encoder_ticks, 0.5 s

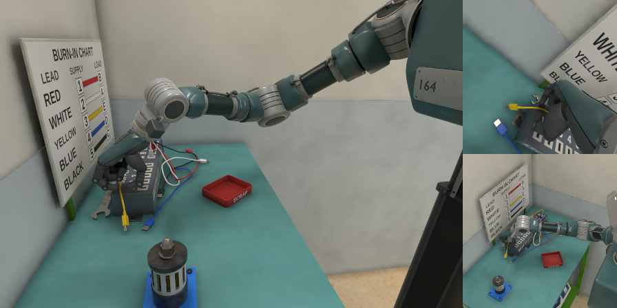R joints 44 32 -43 86 30 -70 33, 654 -163 889, 0 -2 -100, 100 4 0, 7, tips 17 31 107, 18 63 108, 7 44 74, -10 41 66, -22 39 60. Torso joints 740. Base. Camera 516 367 1194, -17 -91 -39, -98 17 4
2546,2417,1553,3024,2388,1253,2418,7,17,31,107,18,63,108,7,44,74,-10,41,66,-22,39,60,740,0,0,2048

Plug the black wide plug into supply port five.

2571,2427,1550,3042,2408,1224,2422,7,17,31,107,18,63,108,7,44,74,-10,41,65,-21,39,60,740,0,0,2048
